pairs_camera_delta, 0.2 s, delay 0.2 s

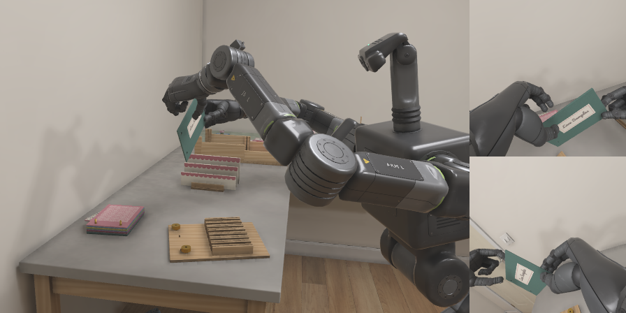R -85 -107 1176, -33 46 -83, -94 -19 27, 0, tips 15 40 124, 22 52 125, 6 51 125, -10 42 56, -22 42 51. L -120 -110 1044, -11 63 77, 94 32 -13, 32, tips 15 -23 124, 24 -71 125, 7 -70 125, -10 -40 65, -22 -39 59. Base. Camera 477, 4 -97 -23

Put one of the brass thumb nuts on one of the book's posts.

R: position x=-21 y=+29 z=+19 rotation rx=-3.8 ry=+5.1 rz=-8.7 thumb thumb_x=+5 thumb_y=+40 thumb_z=-25 index index_x=-4 index_y=-20 index_z=-10 middle middle_x=-2 middle_y=-21 middle_z=-14 ring ring_x=-1 ring_y=+1 ring_z=+0 little little_x=+0 little_y=+0 little_z=+0 | L: position x=-5 y=+11 z=-5 rotation rx=-4.0 ry=+3.3 rz=+1.6 grip=-1 thumb thumb_x=+0 thumb_y=+0 thumb_z=+0 index index_x=+0 index_y=+1 index_z=+0 middle middle_x=+0 middle_y=+0 middle_z=+0 ring ring_x=+0 ring_y=+0 ring_z=+1 little little_x=+1 little_y=+0 little_z=+1
